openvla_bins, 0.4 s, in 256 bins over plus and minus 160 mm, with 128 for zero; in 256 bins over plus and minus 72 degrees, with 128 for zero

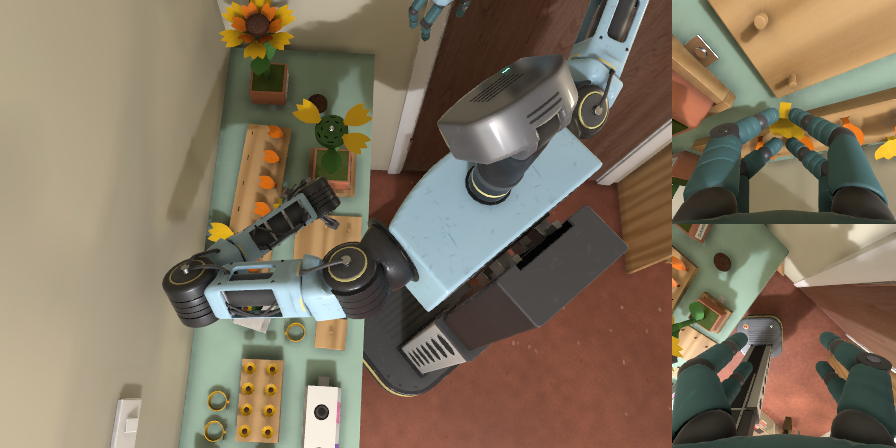R 203 -414 1105, -1 29 96, 79 -58 19, 74, tips 19 -45 131, 19 45 131, -19 45 131, -19 -45 131. L -108 -35 1298, -33 7 94, -51 83 -24, 9, tips 19 12 131, 19 -13 131, -19 -9 130, -19 10 130. Base. Camera 1284, 0 -30 -95

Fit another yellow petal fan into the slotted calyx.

128 128 128 128 128 128 171 128 128 128 128 128 128 128 128 128 128 128 128 129 149 121 141 124 101 2 128 127 128 128 128 128 128 128 128 128 127 128 128 128 128
